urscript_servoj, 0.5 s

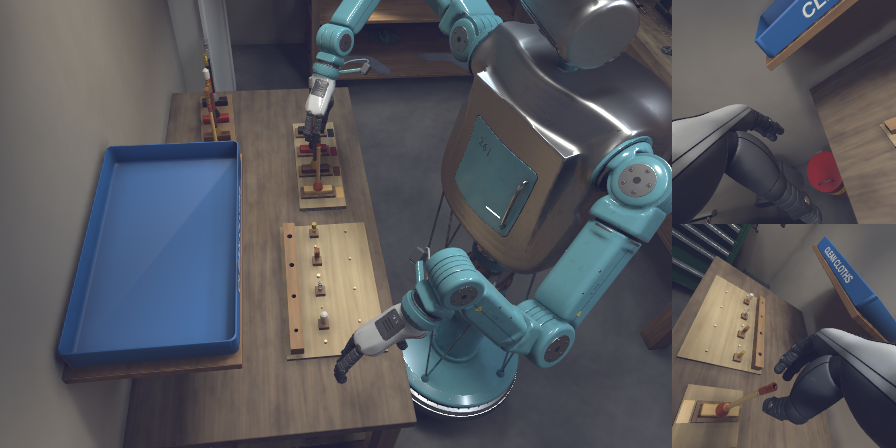R joints 13 105 -34 124 105 -25 -25, 363 -365 237, 4 -1 -100, 75 66 2, 34, tips 15 22 124, 24 71 125, 7 72 125. L joints 43 17 -10 108 18 -106 15, 537 247 292, 0 0 -100, -100 0 0, 96, tips 15 12 123, 21 -106 124, 4 -106 125. Torso joints 396. Base. Camera 782 552 1104, -30 -56 -77, -90 43 4
servoj([0.2296, 1.8284, -0.5857, 2.1649, 1.8267, -0.4414, -0.4387]) # right
rq_move(164) # right
set_thumb([0.015, 0.022, 0.124]) # right
set_index([0.024, 0.071, 0.125]) # right
set_middle([0.007, 0.072, 0.125]) # right
servoj([0.7427, 0.2966, -0.1753, 1.8764, 0.3082, -1.8446, 0.2577]) # left
rq_move(0) # left
set_thumb([0.015, 0.012, 0.123]) # left
set_index([0.021, -0.106, 0.124]) # left
set_middle([0.004, -0.106, 0.125]) # left
set_torso([0.396])
set_base([0.000, 0.000, 0.0000])

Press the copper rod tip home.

servoj([0.3334, 1.9136, -0.7014, 2.1695, 1.9775, -0.4392, -0.5150]) # right
rq_move(160) # right
set_thumb([0.015, 0.021, 0.124]) # right
set_index([0.024, 0.072, 0.125]) # right
servoj([0.7427, 0.2968, -0.1750, 1.8747, 0.3085, -1.8433, 0.2571]) # left
set_base([0.000, 0.000, -0.0002])
